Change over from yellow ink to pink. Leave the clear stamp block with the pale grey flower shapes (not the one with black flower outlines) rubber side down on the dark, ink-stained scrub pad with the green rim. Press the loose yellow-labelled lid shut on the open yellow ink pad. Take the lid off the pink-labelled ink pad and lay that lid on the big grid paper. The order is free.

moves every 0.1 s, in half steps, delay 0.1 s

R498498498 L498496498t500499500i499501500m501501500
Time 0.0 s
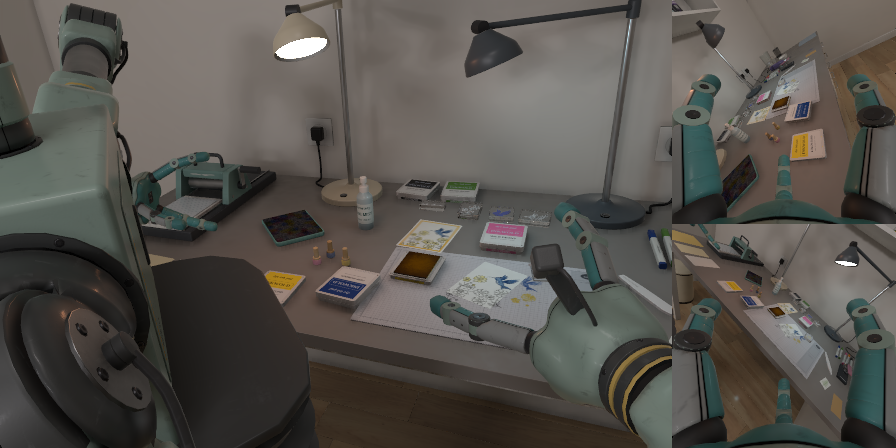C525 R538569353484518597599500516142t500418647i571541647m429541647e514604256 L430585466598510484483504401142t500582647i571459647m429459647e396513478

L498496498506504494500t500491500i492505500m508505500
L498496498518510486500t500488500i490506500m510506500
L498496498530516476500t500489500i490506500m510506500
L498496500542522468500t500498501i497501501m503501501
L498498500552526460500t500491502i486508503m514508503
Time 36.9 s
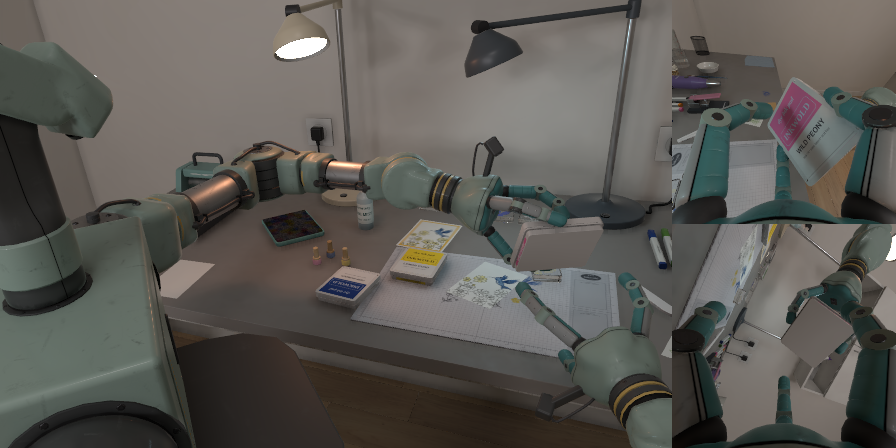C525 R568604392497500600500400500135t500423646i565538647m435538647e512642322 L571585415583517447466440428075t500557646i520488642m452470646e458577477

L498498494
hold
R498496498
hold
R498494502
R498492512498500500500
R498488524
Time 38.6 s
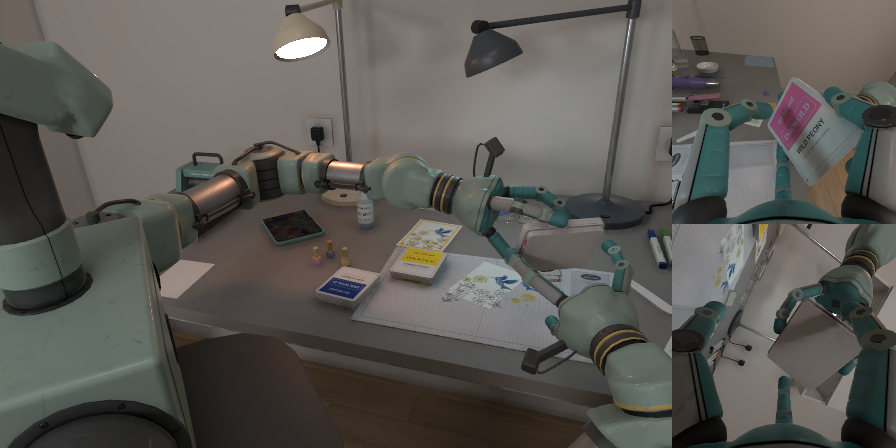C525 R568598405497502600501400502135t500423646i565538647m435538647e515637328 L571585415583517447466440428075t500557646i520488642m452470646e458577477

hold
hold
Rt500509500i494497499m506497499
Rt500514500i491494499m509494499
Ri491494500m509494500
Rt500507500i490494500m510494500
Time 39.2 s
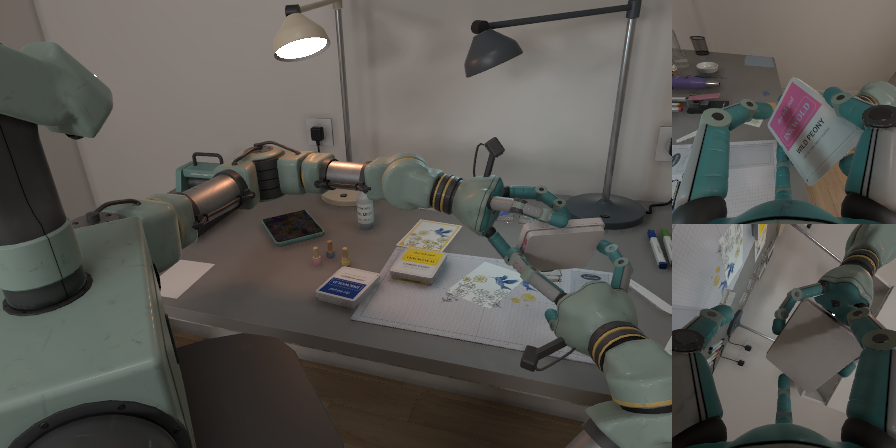C525 R568598405497502600501400502115t500435646i557533646m443533646e515637328 L571585415583517447466440428075t500557646i520488642m452470646e458577477

Rt500504500i489494500m511494500
Rt500504500i499500500m501500500
Rt500505500m499501500
Rt500507500 Lt501479498m520527495
Rt500508500i500501500
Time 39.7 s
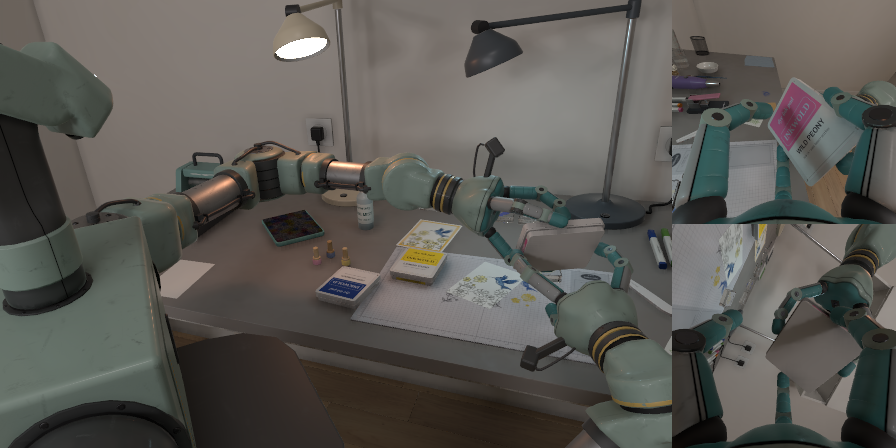C525 R568598405497502600501400502108t500444647i556532646m443532646e515637328 L571585415583517447466440428075t500557646i520488642m452470646e458577477

Rt500496501i496498501m504499501
Rt500500501i488494501m512494501
Rt500507500i479489500m521489500
Rt500516499i473485499m527485499
hold
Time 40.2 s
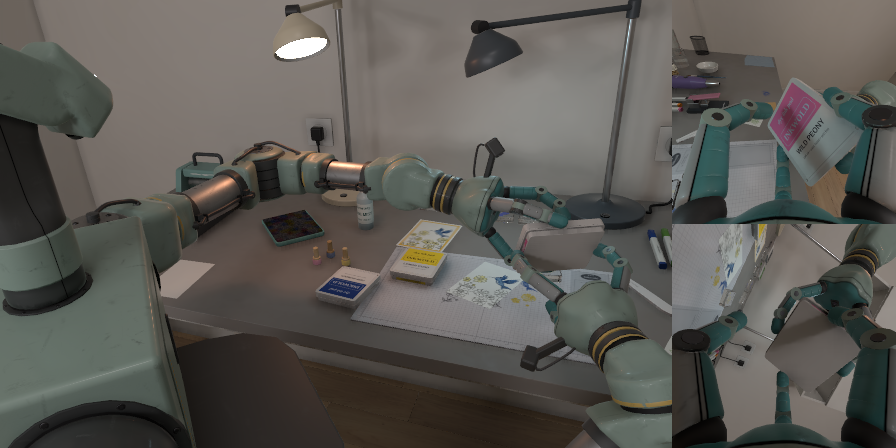C525 R568597405497501600501400501095t500454647i555527647m446526647e515636328 L571586415583517447466440428075t500556646i520488642m451470646e458577476

Rt500507499
R498502498500500502500m526491498
Rt500498500i477492499m523493499 L498492494498500500500
Rt500495501i480495500m520496500
Rt500493501i483496500m517497500
Rt500494500i484497500m516498500 Lt501481499m523528495
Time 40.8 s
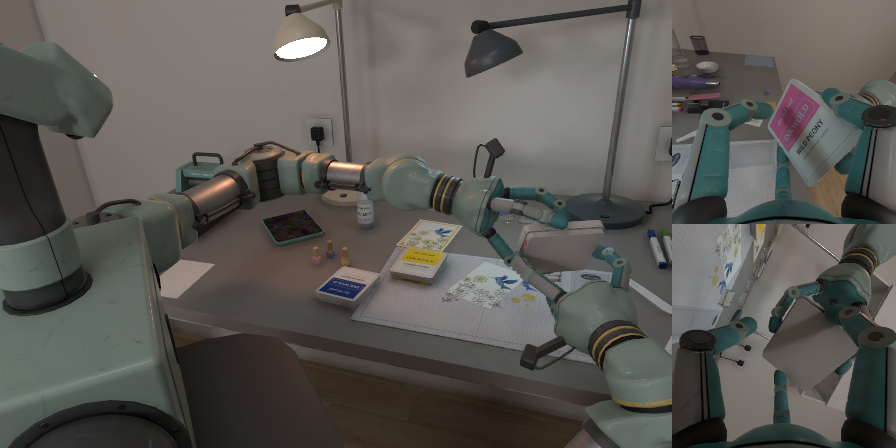C525 R568597405497501600501400501094t500455647i554526647m446525647e515637328 L571586415583517447466440428075t500555646i520488642m450469646e458578476

Rt500499500i481494500m519495500
Rt500505499i475490498m525491498
Rt500507499i474489498m526490498
Rm526490498
Rt500501500i475490499m525491499
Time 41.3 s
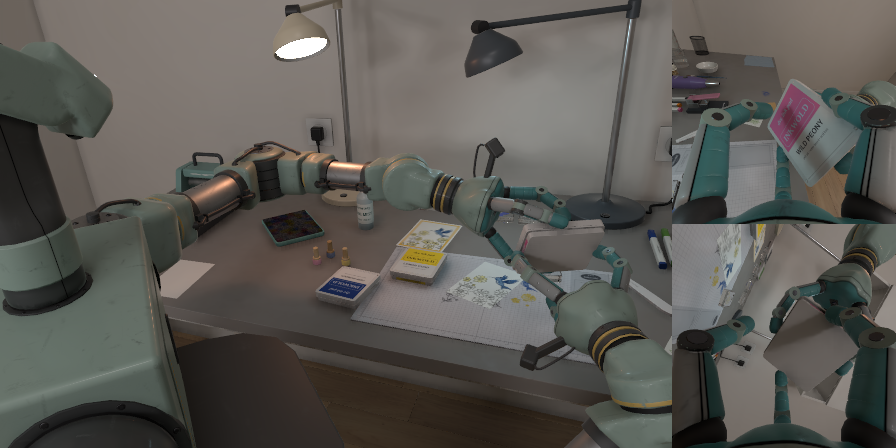C525 R568597405497501600502400501093t500457646i554526647m446526647e515637328 L571586415583517447466440428075t500555646i520488642m450469646e458578476

Rt500498500i478492499m522493499 L496492498
Rt500495501i481494500m520495500 L496492500
Rt500494501i483495500m518496500 L496490504
L498488508m524527495
Rt500502500i478492499m522493499 L498488512
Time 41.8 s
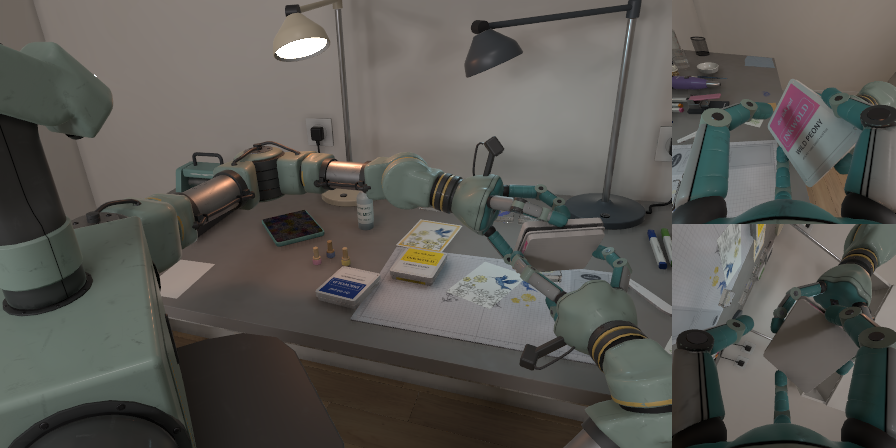C525 R568598405497501600502400501097t500452647i555526647m446526647e515637328 L571584417583517447466440428075t500555646i520488642m450469646e457578477

Rt500506499i474491498m525491498 L498488516
Rm526491498 L496486524
Ri475493499m525493499 L496486530
Rt500490500i490502500m510502500 L496484530
Rt500492501i488502500m512502500 L496484526
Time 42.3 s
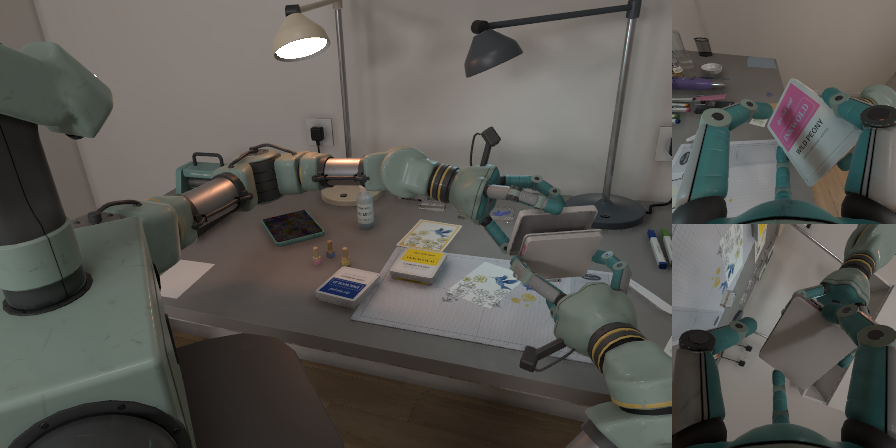C525 R568598405497501600502400501092t500456646i555522646m446522646e514637328 L570582422583517447466439428075t500555646i520488642m451469646e456580477

Ri486503500m514502500 L496488516
Ri484502500m516502500
Ri482502500m518501500
Ri481499499m519499499
Ri478498499m521498499
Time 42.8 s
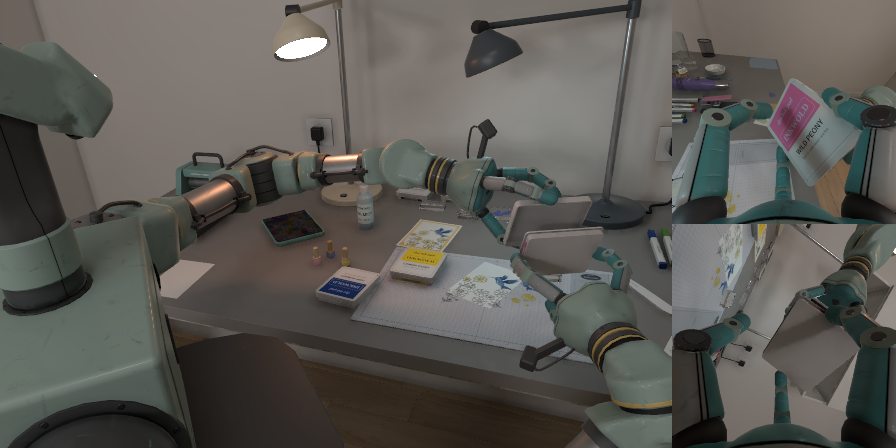C525 R568598405497501600502400501098t500449647i554527646m446526646e515637328 L570581424583517447466439428075t500555646i520488642m451469646e455580478

Ri476498499m523498499
Ri475498499m525498499
Ri473497498m527497498
Ri471497498m529497498
Ri469496497m531496497
Ri467496497m533496497 L500496498
Ri465496496m534496496
Ri464495496m536495496
Ri462495495m538495495
Ri460494495m539495495
Ri459494494m541494494
Ri457493493m543494493 Lm525526495
Ri456493492m544494492
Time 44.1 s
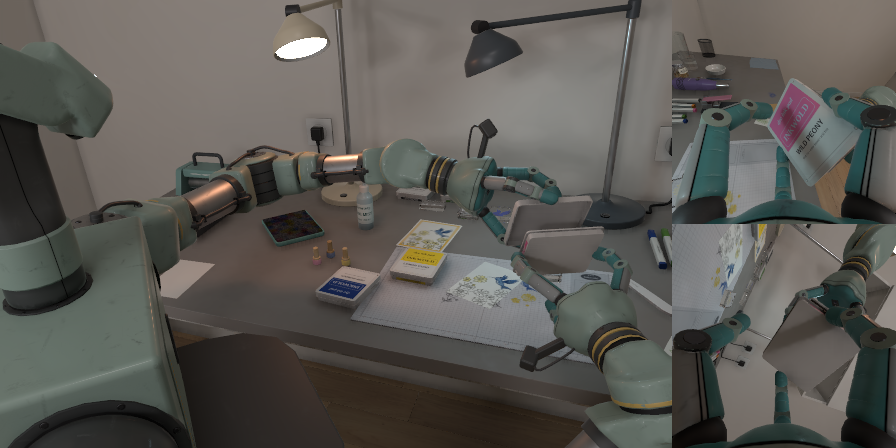C525 R568598405497501600502400501098t500449647i554528646m446526646e515637328 L570581424583517447466439428075t500555646i520488642m451469646e455580478

Ri454493492m546493492
Ri452492491m548493491
Ri451492490m549493490
Ri450492489m550493489
Ri449492489m552492489
Ri448492489
Ri448492488m553493488
Ri447492488
Ri447493488m553494488
Rm554495488 Lm522528495
Ri446494488
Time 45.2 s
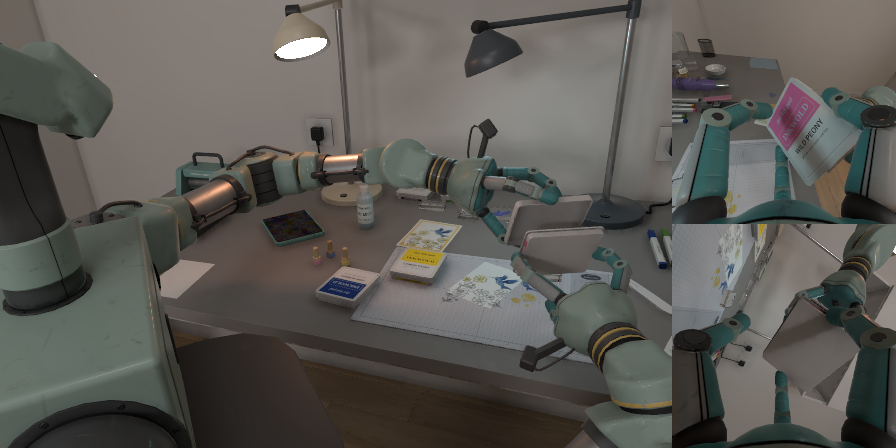C525 R568598405497501600502400501098t500449647i554528646m446527646e515637328 L570581424583517447466439428075t500555646i520488642m452468646e455580478

Rm554495488
Ri446494488m555495488
Rm555495487
Ri445494487m555495487
hold
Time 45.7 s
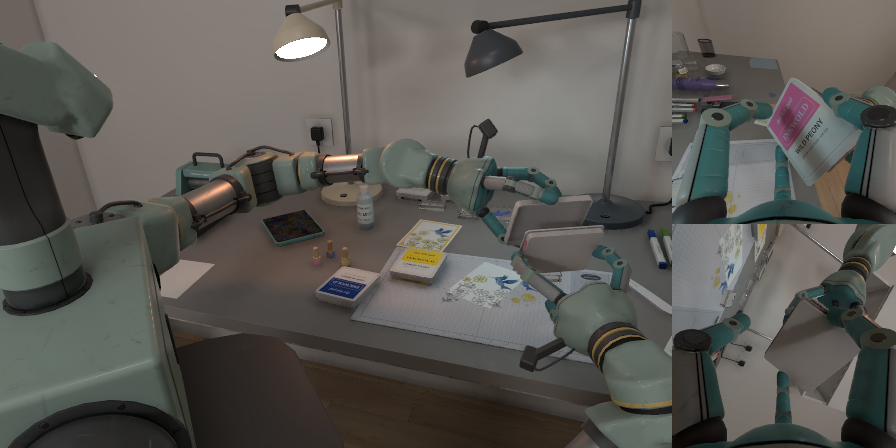C525 R568598405497501600502400501099t500449647i554529646m447530646e515637328 L570581424583517447466439428075t500555646i520488642m452468646e455580478

Rm555494487
Ri445494487
Ri445495487
hold
hold
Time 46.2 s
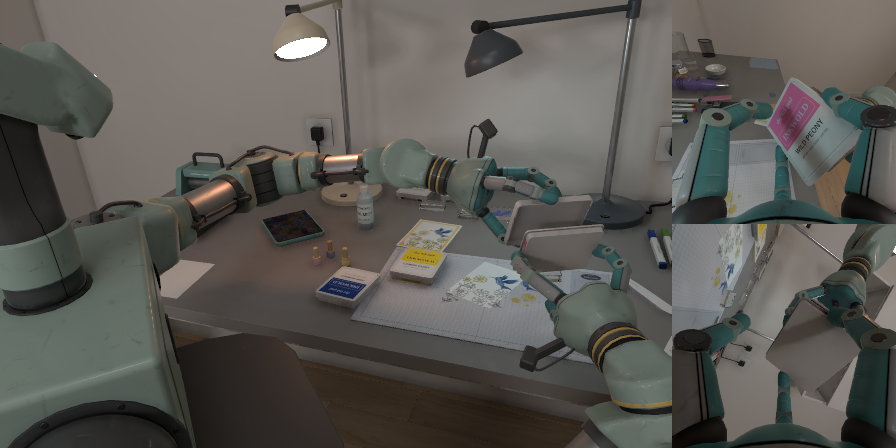C525 R568598405497501600502400501100t500449647i554530646m447531646e515637328 L570581424583517447466439428075t500555646i520488642m452468646e455580478

Ri445495487
hold
Ri444494487
hold
L494494498506502500500
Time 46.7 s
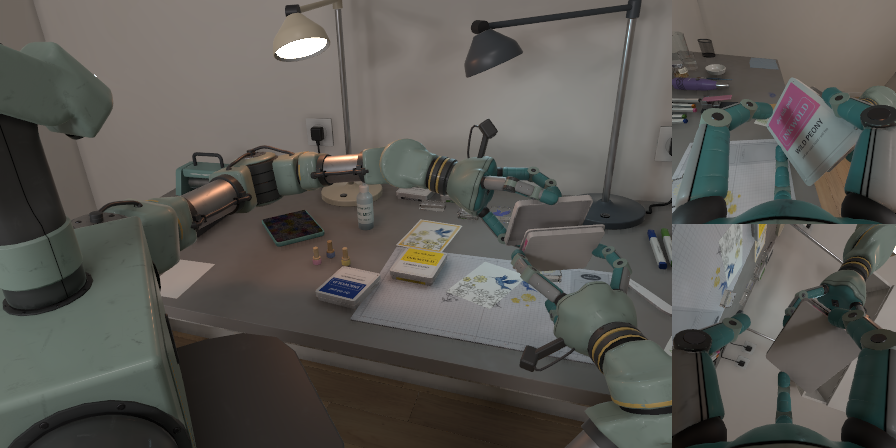C525 R568598405497501600502400501100t500449647i554531646m446531646e515637328 L570581424583517447466439428075t500555646i520488642m452468646e455580478

L484492502516502502500
L472486508530504504500
L460484514542508506500
Ri445493487 L450486516552510508500
L444494520558514508500
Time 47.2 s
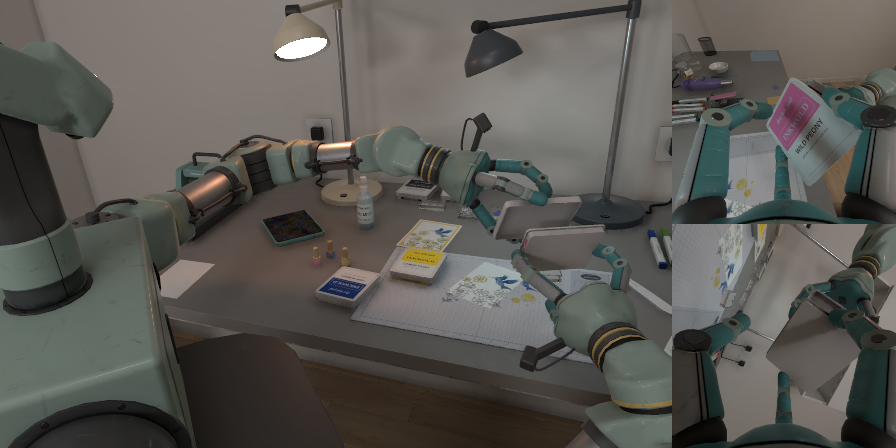C525 R568598405497501600502400501100t500449647i554532646m446531646e515637328 L564580427580532449464457417075t500555646i520488642m452468646e452573479

L442504520562516510500
L442514522562520512500
Ri445492487 L442526522562522512500
L442540522560524514500e482462502
L440552522558526514500e482468502
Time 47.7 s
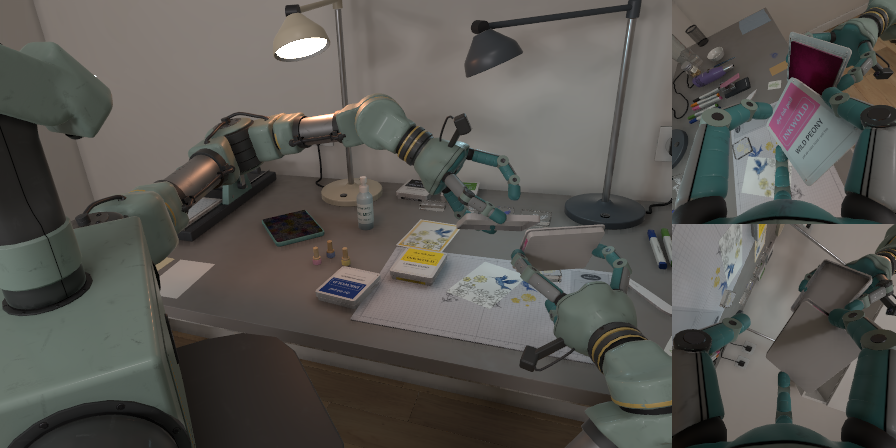C525 R568598405497501600502400501100t500449647i554532646m447531646e515637328 L552586432570557457453491412075t500555646i520488642m452468646e446564481

L440564522558530516500e488472500
L442578522556532516500
L442590522554534518500
L446600522550534518500
L448606520548534518500
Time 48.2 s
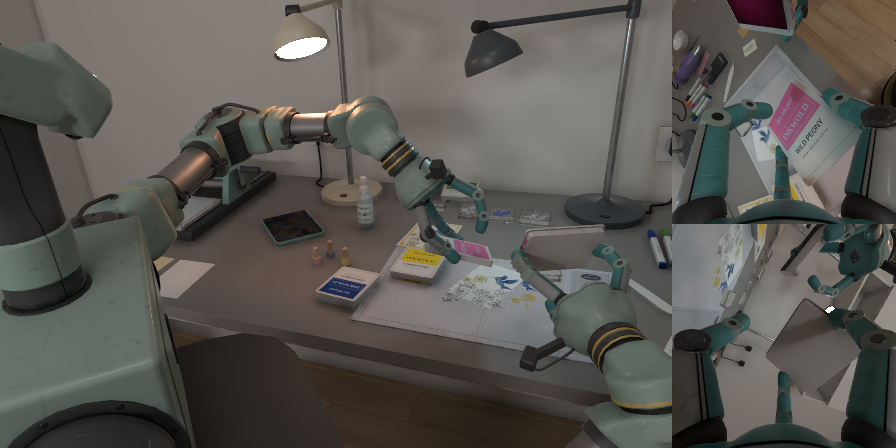C525 R568598405497501600502400501100t500449647i554532646m447531646e515637328 L542601437556576468436514424075t500555646i520488642m452468646e443560481

L456604516542532518500
L466600510536528516500
L480586504526520512500
L494572498518514508500
L502554494
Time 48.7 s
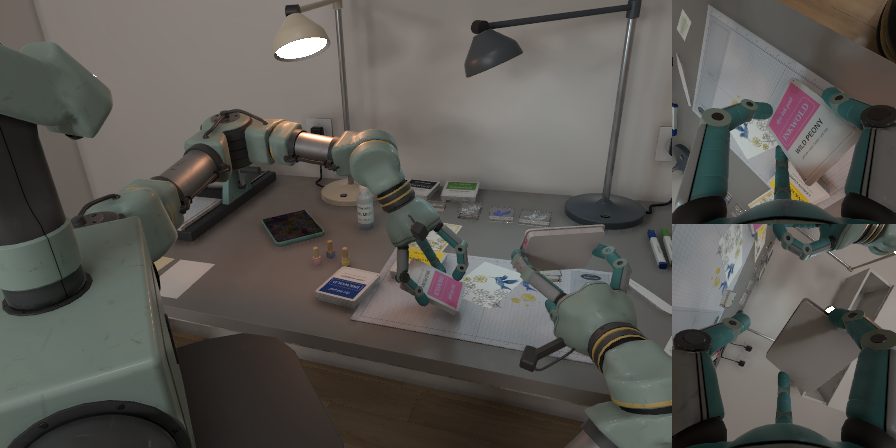C525 R568598405497501600502400501100t500449647i554532646m447531646e515637328 L536622440543588478422524442075t500555646i520488642m452468646e446563481

Ri445491487 L506542492
L506532494
L504524496
L502520498
L500516498
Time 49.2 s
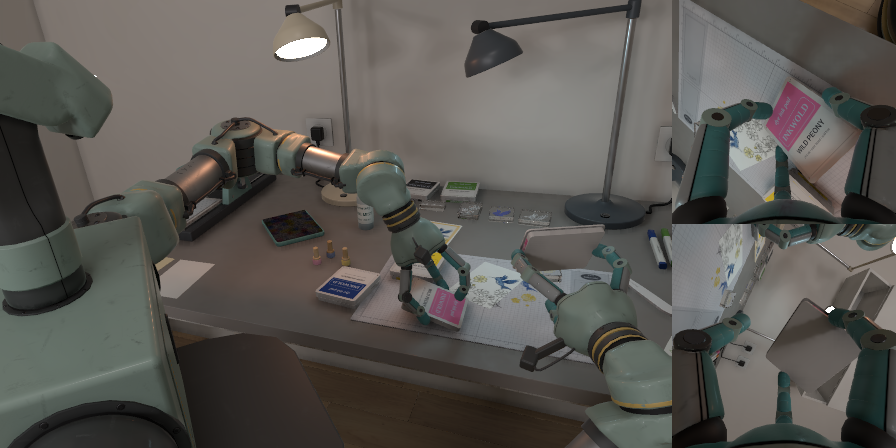C525 R568598405497501600502400501100t500449647i554531646m447531646e515637328 L537629439542588479421524443075t500555646i520488642m452468646e448566480

Rm555494487 L500512498
hold
hold
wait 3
Rm555493487
Ri446491488 Lt500487499m517517498
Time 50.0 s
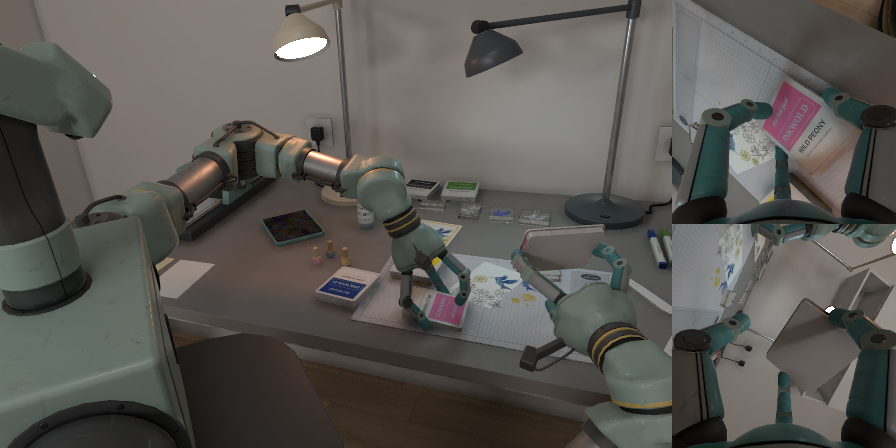C525 R568598405497501600502400501100t500449647i554531646m447531646e515637328 L537630439542588478421524443075t500555646i520488642m452468646e448567480

Lt500497500m503504500
Lt500501500i501499500m499500500
Lt500503500i502499500m497500500
Lt500504500i504498500m497500500
Lt500506500i507496501m496500500
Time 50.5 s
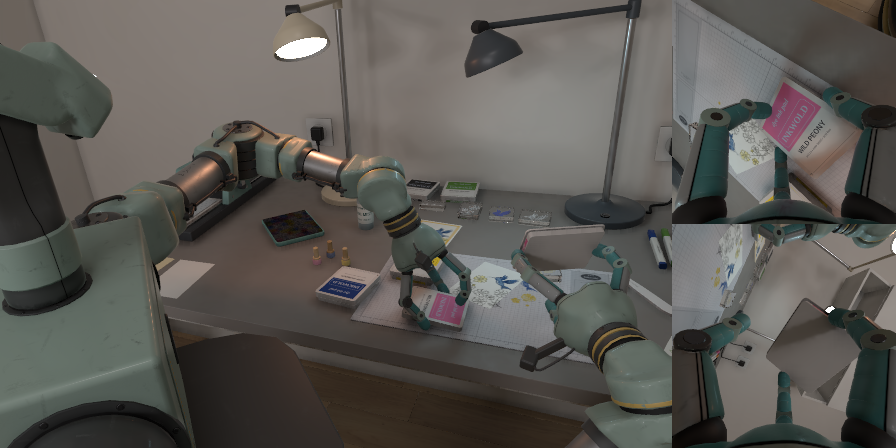C525 R568598405497501600502400501100t500449647i554531646m447531646e515637328 L537630439542588479421524443079t500557646i522487642m450466646e448567480

Lt500515500i524486504m487496500
Lt500520499i533481504m484495500
Lt500520498i529483503m488497500
R500496498 Lt500509499i518490500m490499499
Lt500496501m491500499
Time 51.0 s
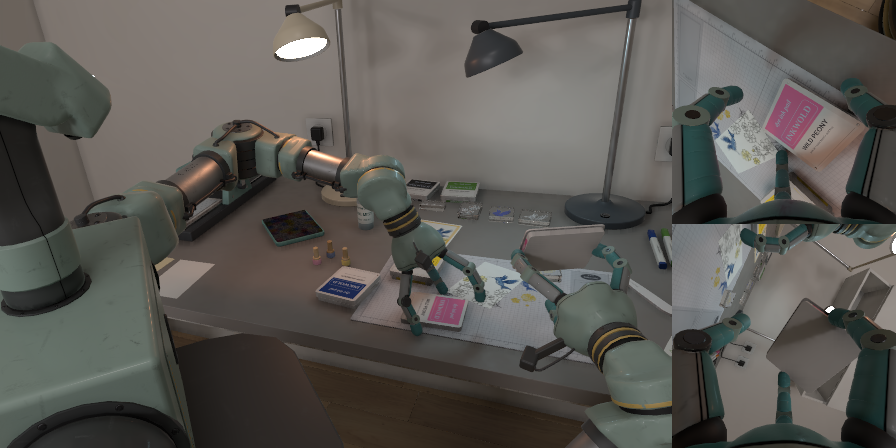C525 R568598405497501600502400501100t500449647i554531646m447531646e515637328 L537630439543588479421525443127t500578645i555468647m440462647e448567480

Lt500490502m490501499
Lt500492501i502499500m490501498
Ri446490488 L498502500498500502500
Lm491502498
hold
L496504498m492503498
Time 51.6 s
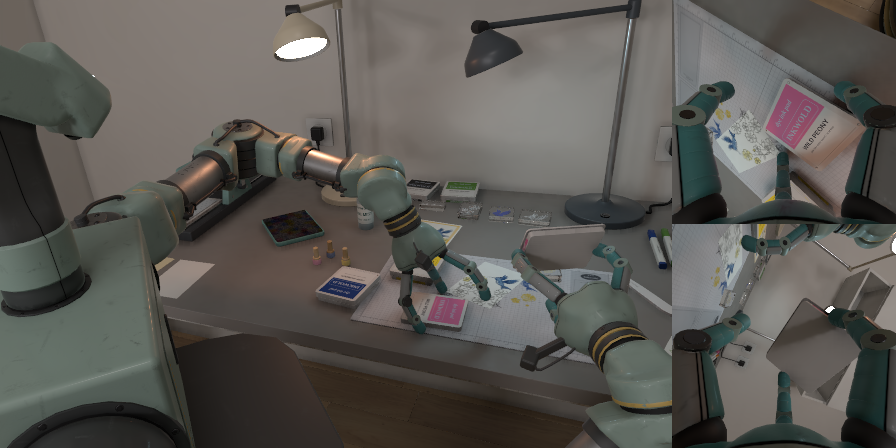C525 R568598405497501600502400501100t500449647i554531646m447531646e515637328 L537630439542588479421525444126t500568647i559466647m435461647e449566480

hold
L496504498
L496502500m494504499
L496494500
L494482500m495504499
L492464502496496500500m496504499e494480500
L492442502494494498500m499503500
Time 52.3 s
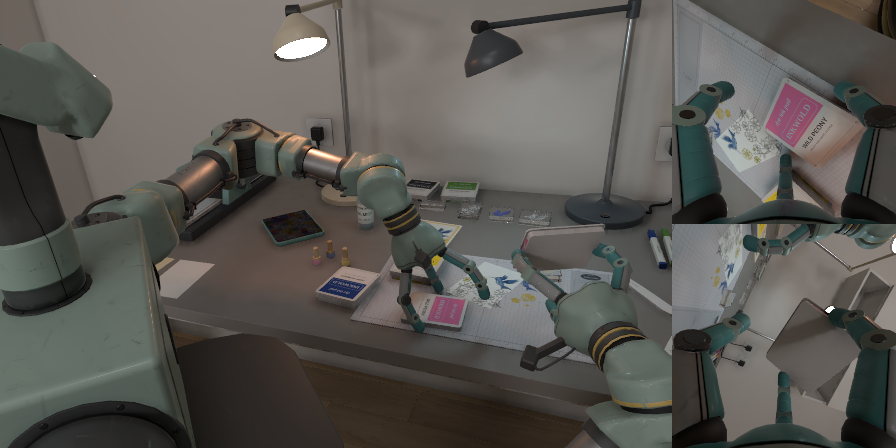C525 R568598406497501600502400502100t500449647i554531646m447531646e515637328 L536627440542588479421524443128t500568647i559466647m429465645e448565480

L496420502490490496500m506500501
L502404498484484494500m509500501
L518390494474476490500m510500501
L534378488464468486500m507501500
L546376484456462484500m504501500
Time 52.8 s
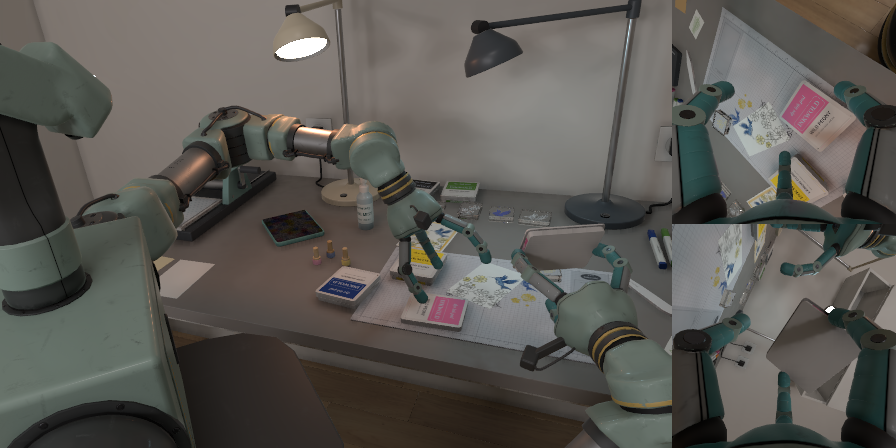C525 R568598405497501600502400501100t500449647i554531646m447531646e515637328 L538610439549583474430519431122t500569647i559466647m439465646e444560481

L554376480450460482500
Rm555492487 L560386476444458484500
L562396476440460484500
L564412476436460484500
L566426476434464485500
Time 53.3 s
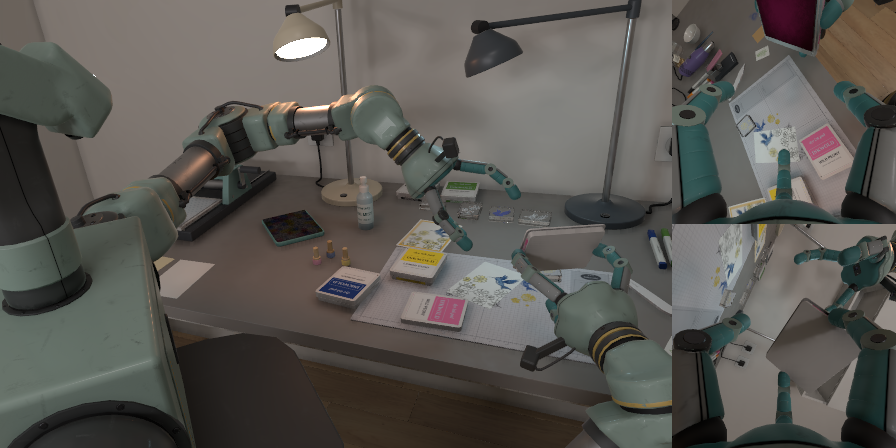C525 R568598405497501600502400501100t500449647i554531646m447531646e515637328 L552586434568562461456491411121t500568647i559466647m441466646e446560480

L566446474432466487500e530532494
L566462474430470489500
L564478476430472491500
L562490478434476491500
L554500480442482492500
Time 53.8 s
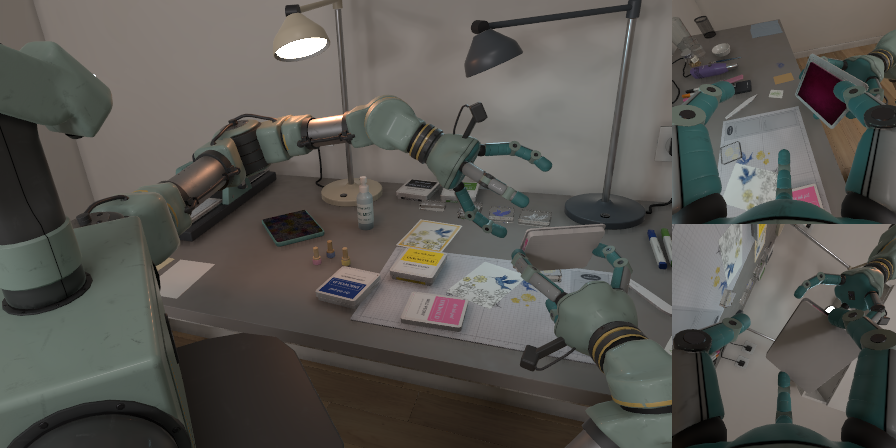C525 R568598405497501600502400501100t500449647i554531646m447531646e515637328 L566579430580536452472452417121t500568647i559466647m441466646e452568479

L544506482452486492500
L528506488468490494500
L512502492482494496500
hold
L498498496498500500500
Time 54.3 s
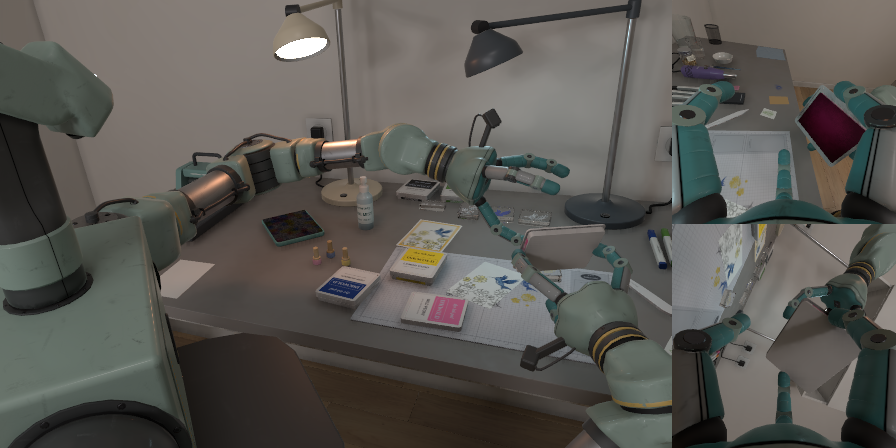C525 R568598405497501600502400501100t500449647i554531646m447531646e515637328 L571580428583525451475438426121t500568647i559466647m441466646e455575478

L498498496
hold
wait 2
L498498494
L500502486500502500500
L500506474500504502500
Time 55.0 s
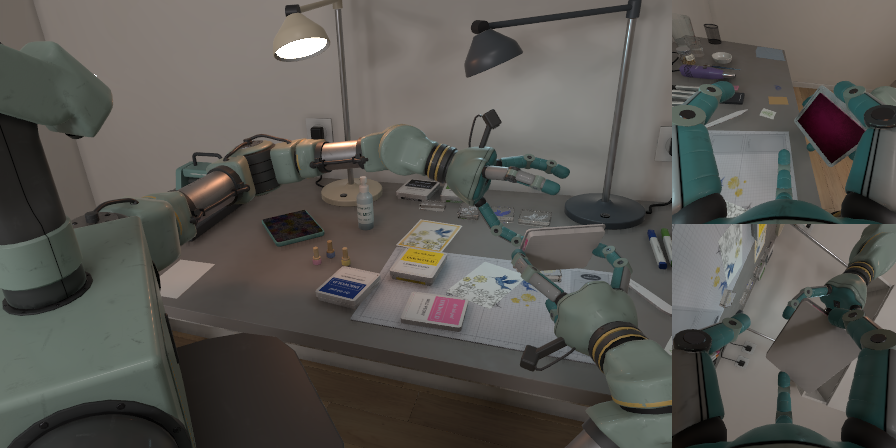C525 R568598405497501600502400501100t500449647i554531646m447531646e515637328 L571581427583525450474438426121t500568647i559466647m441466646e455575478

L502514458502508504500
Rm554492487 L502518448502510506500
L502520444502510506500
L500520446500508506500
L500516452
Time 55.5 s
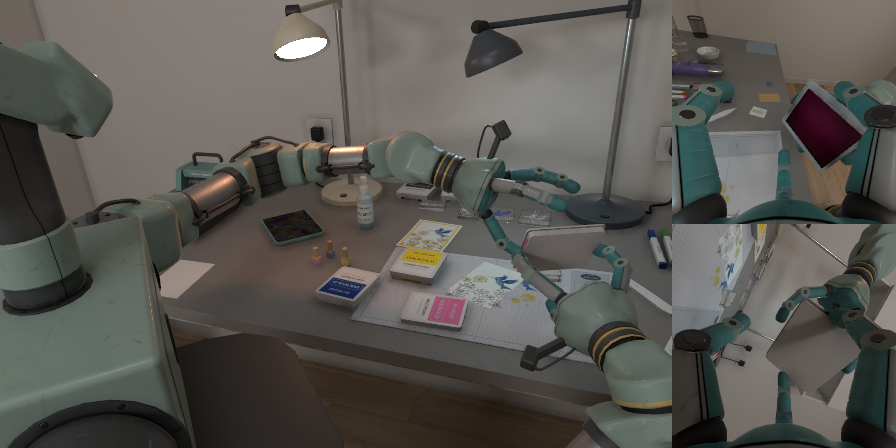C525 R568598405497501600502400501100t500449647i554531646m447531646e515637328 L571585418579528446472437427121t500568647i559466647m441466646e459576476

L500512460
Ri447489488 L500508468
L498508476
L498504484
hold
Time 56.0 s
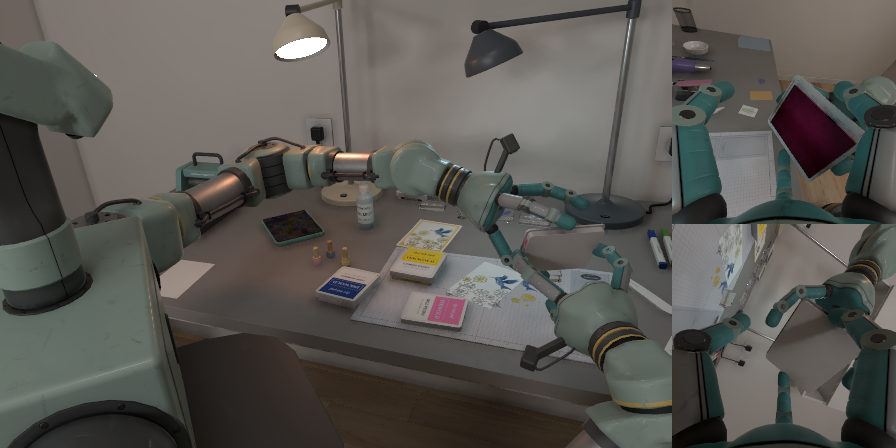C525 R568598405497501600502400501100t500449647i554531646m447531646e515637328 L571587413579529445472437428121t500568647i559466647m441466646e461576475

L498498494
Ri446490488
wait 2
Lt500496500i495503500m505503500
Lt500489500i489506500m511506500
Lm511506500
Lt500491500i489506500m511506500
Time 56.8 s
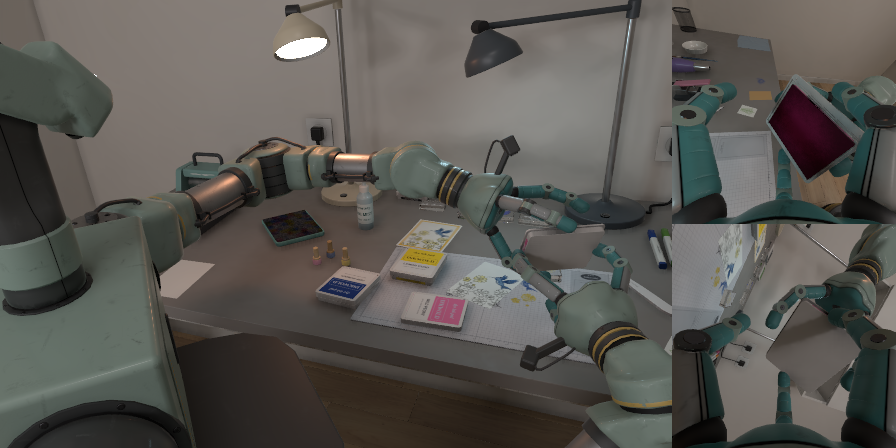C525 R568598405497501600502400501100t500449647i554531646m447531646e515637328 L571587413578529445472437428106t500562647i552470647m447470646e461576475

Lt500495500i489506500m511506500
Lt500507500i494504500m501501500
Lt500500501i494503500m508505500
Lt500491501i489506499m515510499
Lt500485500i484509497m522513497
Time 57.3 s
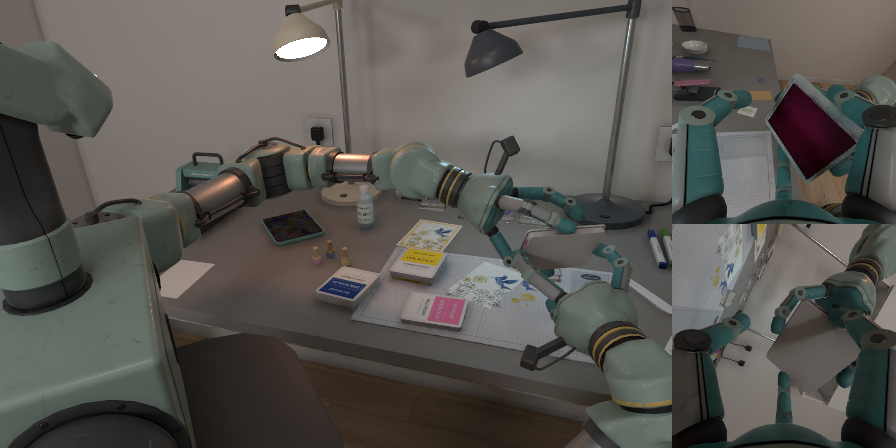C525 R568598405497501600502400501100t500449647i554531646m447531646e515636328 L571587413578529445472437428090t500560647i539477646m454473646e461576475

hold
Lt500479498i485509496m525517495
Ri446491487 Lt500479498m524519495
Lm523520495
Li498501500m522522495
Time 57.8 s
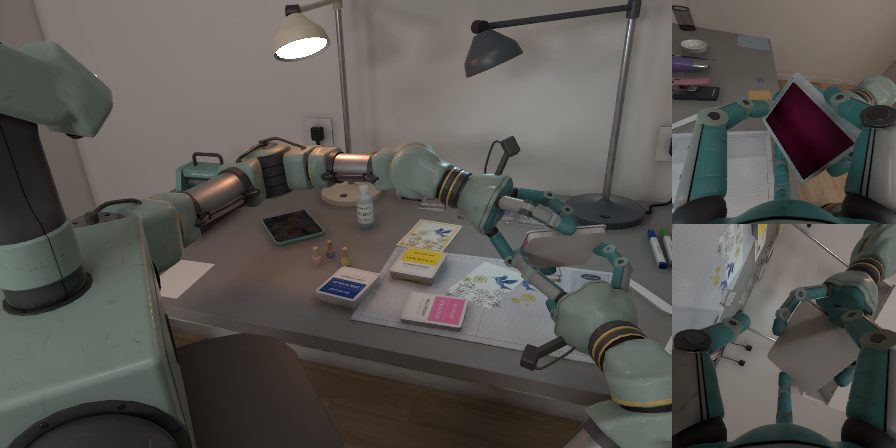C525 R568598406497502600502400502100t500449647i554531646m446532646e515636328 L571587413578529445473436428071t500556647i520488642m458470646e461576475

Rm554490488
hold
hold
Lt500482498m521523494
Rm554489488
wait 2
Lm521524495
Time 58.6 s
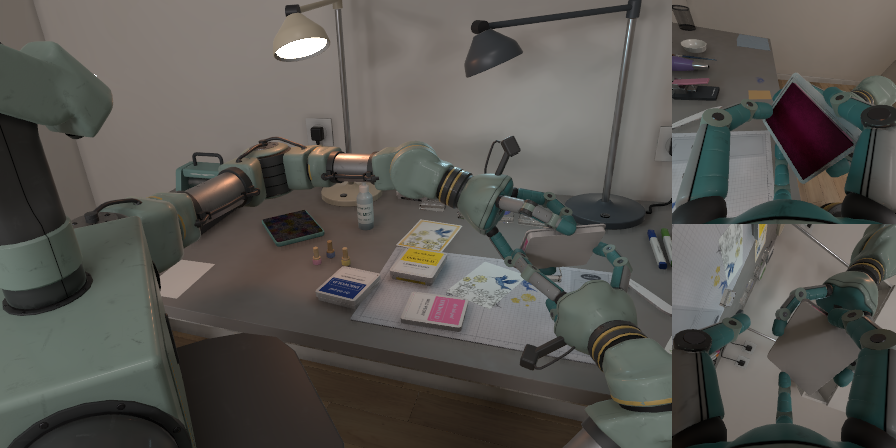C525 R568598406497502600501400502101t500450647i554531646m446532646e515636328 L571587413578529445473436428071t500556646i520488643m458471646e461575475

hold
hold
Rm553489488
hold
Rm553488488
hold
Lm521524494
hold
hold
hold
hold
hold
Rm553487488
hold
hold
hold
hold
Rm552487488 Lt500481499m521525494
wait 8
Rm552487488
hold
hold
hold
hold
Rm552486488
Lm520525494
hold
Rt500486500i455498494m543493495
Rt500480500i462503499m537498500
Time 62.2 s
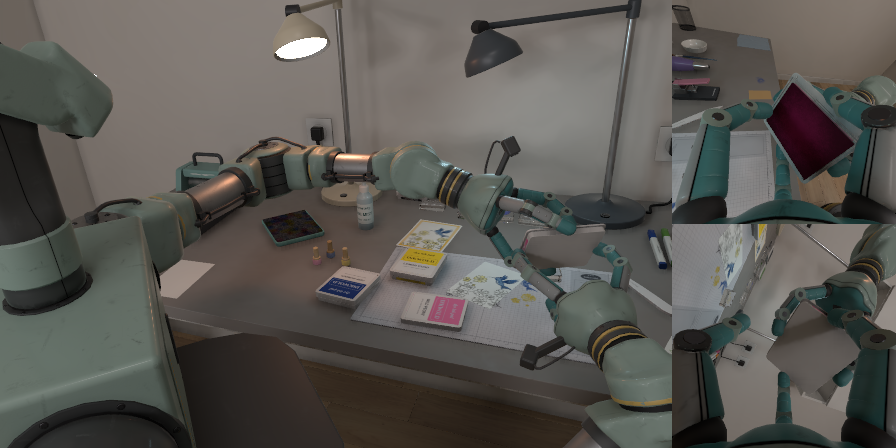C525 R568598406497502600501400502100t500449647i553531646m446531646e515636328 L571587413578529445473436428072t500557646i520488643m456472646e461575475

Rt500475500i466506502m532501503
Rt500485499i469506502m531501503
Ri472505501m529499503 L498498496502502500500
Ri474506500m528499502
Ri476506500m526499502
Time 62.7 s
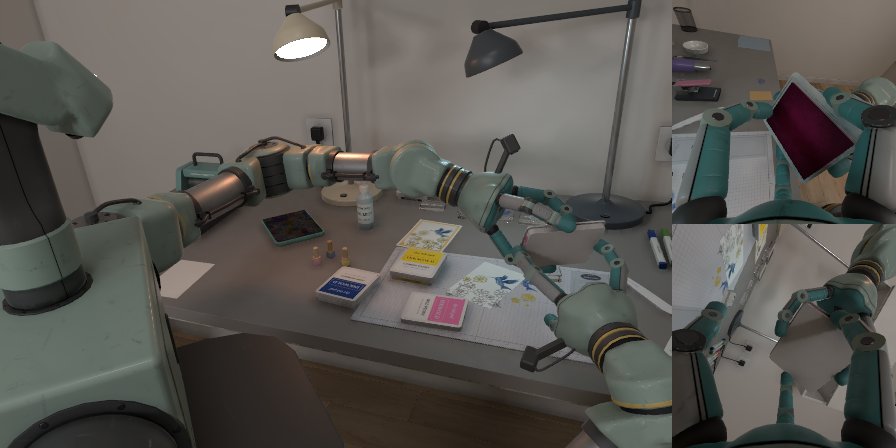C525 R568598405497502600501400502122t500424647i553537650m444537650e515637328 L571587413578529445473437428072t500557646i520488643m457472646e461575475

Ri478507499m524499501
Ri480507499m522500501
Ri483507498m520500500
Ri485507498m518500500
Ri487507498m516500500
Ri490507498m515501500
Ri492507499m513501500
Ri494507499m511501500
Ri496506499m509501500
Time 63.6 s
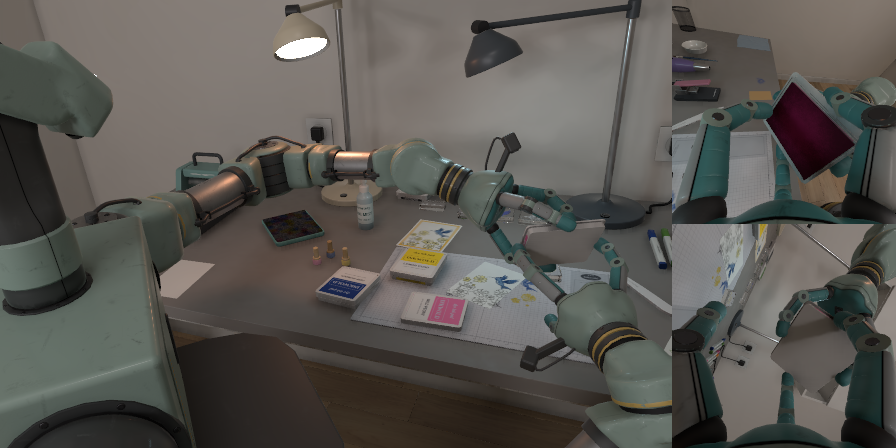C525 R568598405497502600501400502125t500424647i555541649m445539649e515637328 L571586413578529445473437428071t500557646i520488643m457473646e461575475

Ri498506499m507502500
R498496496i499504499m505502499
Ri501503499m503503499
R498498494i502502499m501503499
Ri503501499m499503499
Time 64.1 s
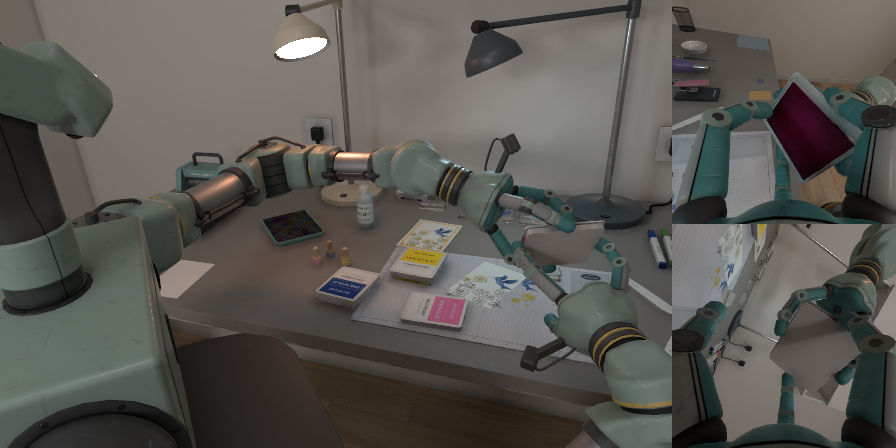C525 R568598405497501600502400501129t500423646i557544647m444539648e515637328 L571587413578529445472437428071t500557646i520488643m457472646e461575475

R498500494i504500499m498503499
Ri507495500m495500500
Ri507494500m494499500
Rm494498500
Rm495498499
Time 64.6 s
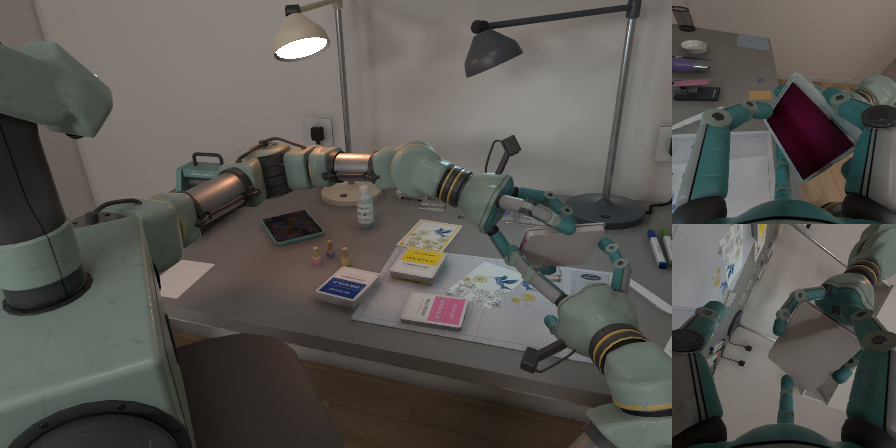C525 R568598405497501600502400501135t500423646i565539647m437539647e515637328 L571587413578529445472437427071t500556646i520488643m457472646e462576475

Ri501499500
R500498494 L498496500
R500502486 L498492512502498500500
R498506474 L498490530504496502500
R496508458 L498488552510490502500
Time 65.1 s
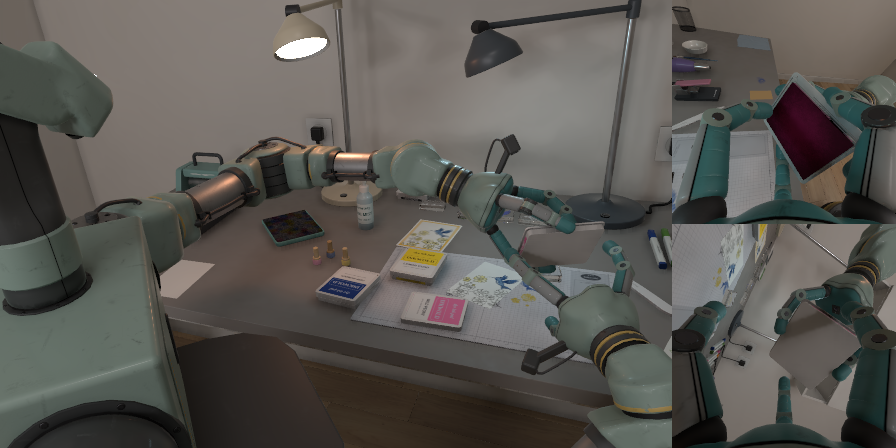C525 R568599403497501600502400501137t500423646i566538647m434539646e514637327 L571587415578530446473438427071t500556646i520488643m457472646e461575475

R492504442 L501492572518482506500
R481494428 L503500592528472508500
R469484416 L505510606536466512500e482440506
R457474406 L505518614542460514500
R447470400 L507522618544458516500
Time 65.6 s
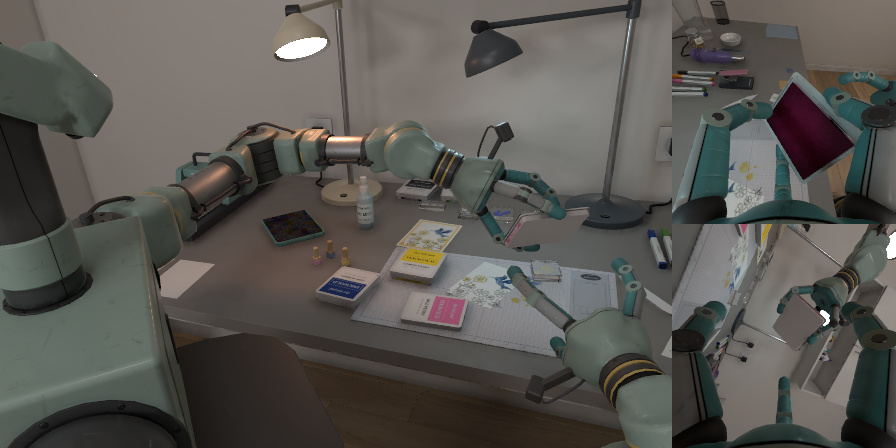C525 R564598390497501600502400502137t500423646i566538647m434539646e513642318 L572588434584543467490451413071t500556646i520488643m457472646e457566477

R441472400 L507528620546456518500
R441482406 L509532620546456520500
R447492418e482524456 L509536618546456522500
R456500434e480520466 L511540616546456522500
R472502456 L511544616546458522500
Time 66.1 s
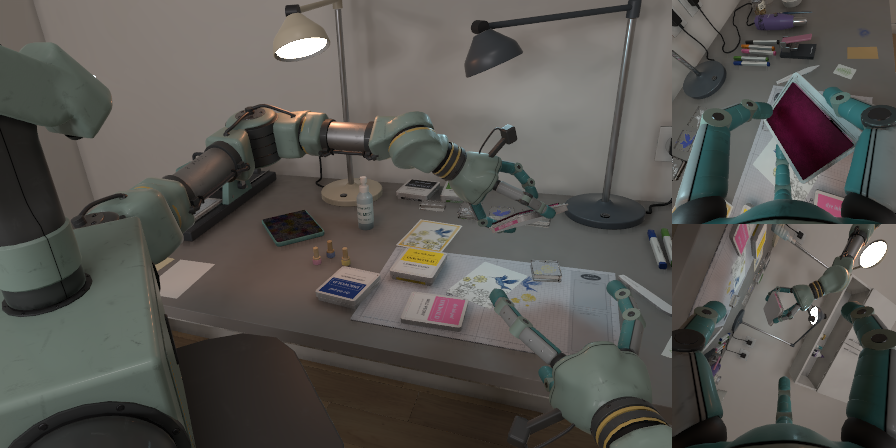C525 R554595372497501600502400502137t500423646i566538647m434539646e510647308 L574596459581558507522481404071t500556646i520488643m457472646e459559475

L511548614546460524500
L511552614544460524500
R496498498 L511554612542460526500
L511556610542460526500
L511558606540462526500
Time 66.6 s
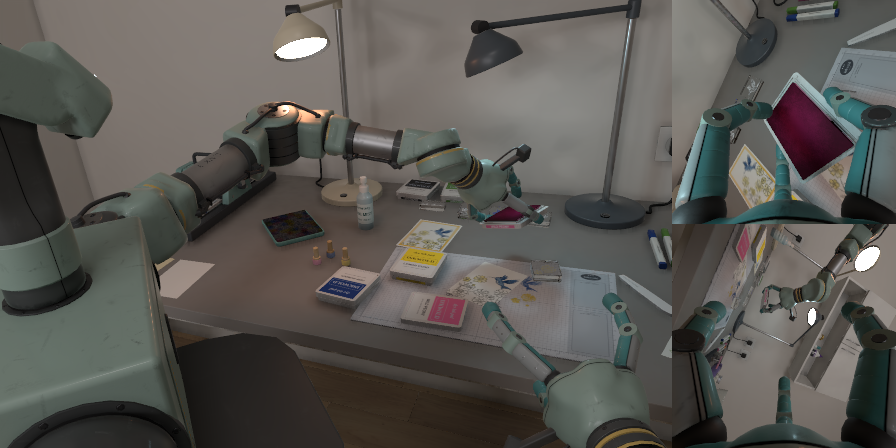C525 R552595369497501600502400501137t500423646i566538647m434539646e509648306 L577607484564562546548515413071t500556646i520488643m457472646e470558468

L511562600536466526500
L511564590530470522500
L511564572524476518500
L510562554518484512500
L508556536
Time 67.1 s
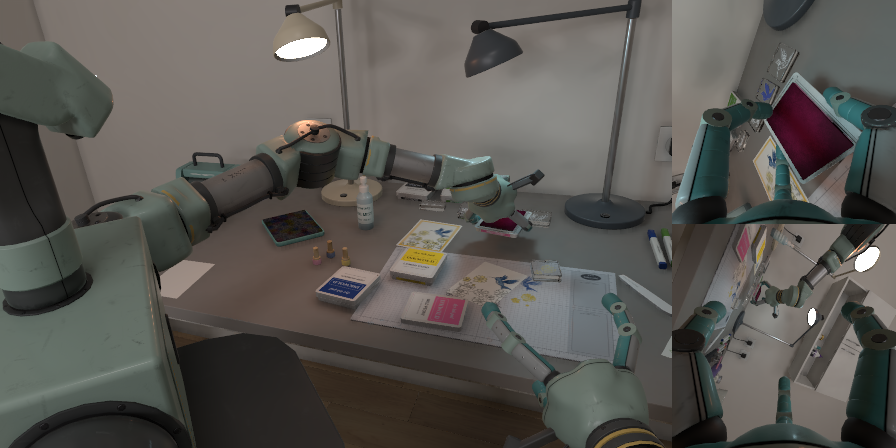C525 R552595369497501600502400501137t500423646i566538647m434539646e509648306 L579621503543558570560540430071t500556646i520488643m457472646e484567457

L506548522
R498496498 L502538510
L502528502500500500500
L500520500
L498514498
